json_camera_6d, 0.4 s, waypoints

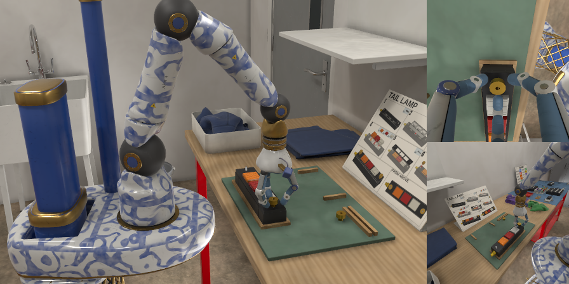R 158 150 1236, 2 93 36, -96 -8 26, 37, tips 0 -27 147, 23 13 147, -23 13 147. Base. Camera 676, -3 -93 -36
{"arm": {"position": [0.158, 0.150, 1.236], "rotation": [-0.272, 0.353, -0.895, -0.962, -0.076, 0.262], "gripper": 0.037, "thumb": [0.000, -0.027, 0.147], "index": [0.023, 0.013, 0.147], "middle": [-0.023, 0.013, 0.147]}, "base": [0.000, 0.000, 0.000]}

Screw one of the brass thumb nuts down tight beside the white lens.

{"arm": {"position": [0.158, 0.151, 1.236], "rotation": [-0.175, 0.359, -0.917, -0.984, -0.040, 0.172], "gripper": 0.034, "thumb": [0.000, -0.023, 0.147], "index": [0.021, 0.012, 0.147], "middle": [-0.020, 0.012, 0.147]}, "base": [0.000, 0.000, 0.000]}
